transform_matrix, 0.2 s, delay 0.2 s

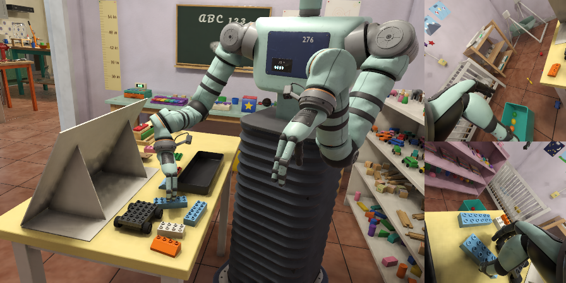R 437 -173 47, 0 0 -100, 64 77 0, 46, tips 13 11 105, 18 68 105, 4 70 105. L 471 173 244, 0 0 -100, -100 0 0, 81, tips 13 10 103, 18 -89 104, 3 -90 105. Base. Camera 938 341 457, -75 -57 -33, -61 79 5
right matrix: -0.771 0.637 0.001 0.437 0.637 0.771 -0.001 -0.173 -0.001 0.000 -1.000 0.047; gripper: 0.046; thumb: 0.013 0.011 0.105; index: 0.018 0.068 0.105; middle: 0.004 0.070 0.105
left matrix: 0.000 -1.000 -0.002 0.471 -1.000 0.000 0.001 0.173 -0.001 0.002 -1.000 0.244; gripper: 0.081; thumb: 0.013 0.010 0.103; index: 0.018 -0.089 0.104; middle: 0.003 -0.090 0.105
base: 0.000 0.000 0.000

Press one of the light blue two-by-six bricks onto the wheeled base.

right matrix: -0.771 0.637 0.001 0.437 0.637 0.771 -0.002 -0.173 -0.002 -0.001 -1.000 0.021; gripper: 0.041; thumb: 0.012 0.012 0.104; index: 0.018 0.067 0.105; middle: 0.004 0.067 0.105
